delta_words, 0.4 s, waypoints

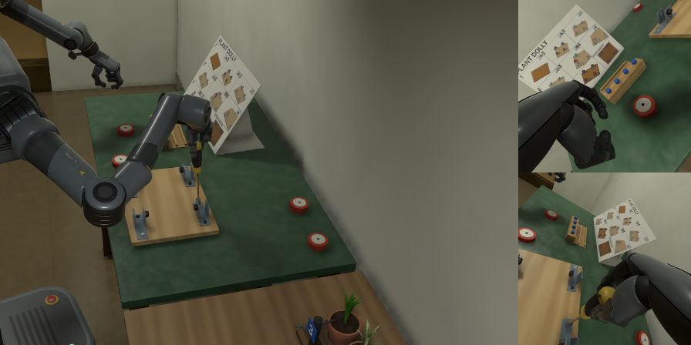R -92 989 1478, 0 100 2, 13 -2 99, 24, tips 18 27 126, 25 66 126, 6 68 121, -14 43 56. L -443 1077 1964, 0 100 1, -100 0 -2, 8, tips 17 -29 107, 25 -64 109, 6 -44 75, -13 -40 67. Base. Camera 2022, 5 58 81, 100 -9 0

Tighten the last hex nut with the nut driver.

R left 2 near 1 cw 7 close 15t508542483i498477492m500481491r500500500 L right 0 open 1t500500500i500500500m500500500r500500500 B500500500
